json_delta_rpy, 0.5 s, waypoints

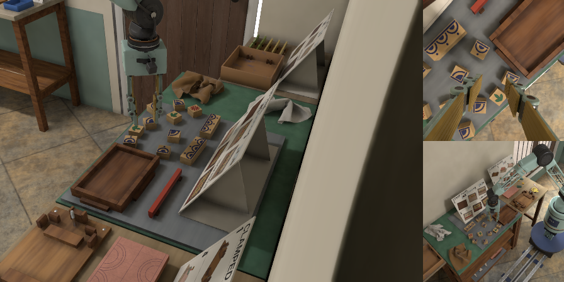R 677 -393 952, -3 0 -100, -61 79 2, 52. Base. Camera -201 -897 1645, 75 24 -61, 35 -93 7

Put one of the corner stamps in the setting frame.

{"arm": {"position": {"x": 93.9, "y": 38.6, "z": -44.7}, "rotation": {"roll": 0.0, "pitch": -1.7, "yaw": 4.8}}, "base": {"forward": 0.1, "left": 0.0, "turn_left": 0.0}}
